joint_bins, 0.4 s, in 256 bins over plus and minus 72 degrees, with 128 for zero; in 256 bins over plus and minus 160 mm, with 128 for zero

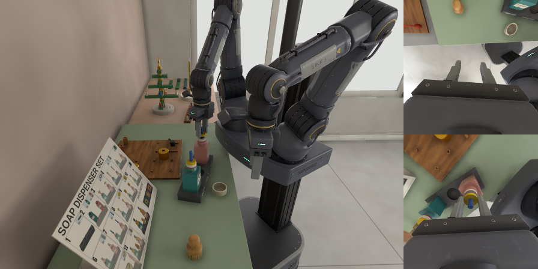R joints -68 22 -43 130 -5 43 99, 295 -95 173, 0 0 -100, -94 -34 0, 32. L joints -3 5 -5 105 -21 71 -35, 382 293 281, 0 0 -100, -63 -78 0, 46. Torso joints 519. Base. Camera 768 644 672, -47 -73 -50, -84 54 0

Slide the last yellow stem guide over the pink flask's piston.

131 131 130 129 130 124 126 100 128 128 128 128 128 128 128 106 128 128 128 128
